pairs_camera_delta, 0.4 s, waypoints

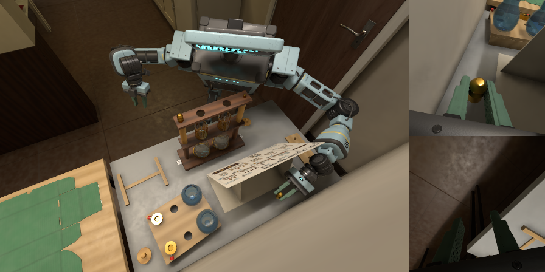R -315 -158 926, -6 65 76, 97 22 -12, 38. L 312 246 776, -77 63 9, -52 -70 49, 21. Base. Camera 1604, 0 -52 -86

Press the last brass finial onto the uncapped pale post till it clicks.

R: position x=+0 y=+0 z=+0 | L: position x=+122 y=-88 z=+5 rotation rx=-0.2 ry=+0.1 rz=-0.8 grip=-21 | base forward=+0 left=+0 turn_left=+0.0
